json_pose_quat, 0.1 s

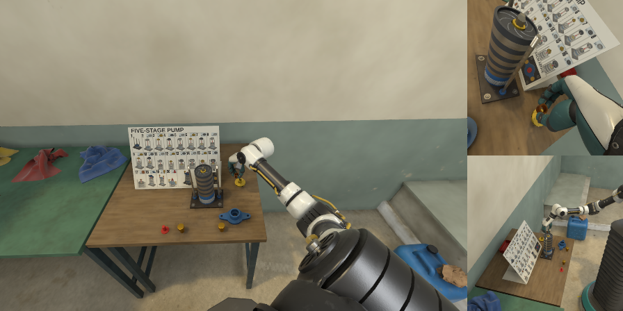R 499 -475 120, 0 0 -100, 100 8 0, 13, tips 15 33 124, 24 61 125, 6 61 125, -10 42 56, -22 42 51. Base. Head -42 41. Camera 55 -62 756, 57 -50 -65, -67 -75 0
{"arm": {"position": [0.499, -0.475, 0.120], "rotation": [0.001, -0.677, -0.736, 0.000], "gripper": 0.013, "thumb": [0.015, 0.033, 0.124], "index": [0.024, 0.061, 0.125], "middle": [0.006, 0.061, 0.125], "ring": [-0.010, 0.042, 0.056], "little": [-0.022, 0.042, 0.051]}, "base": [0.000, 0.000, 0.000], "head": [-0.728, 0.709]}

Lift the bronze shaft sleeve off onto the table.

{"arm": {"position": [0.470, -0.501, 0.073], "rotation": [-0.003, -0.699, -0.715, 0.000], "gripper": 0.000, "thumb": [0.016, 0.041, 0.122], "index": [0.023, 0.055, 0.123], "middle": [0.006, 0.059, 0.124], "ring": [-0.010, 0.043, 0.056], "little": [-0.021, 0.041, 0.051]}}
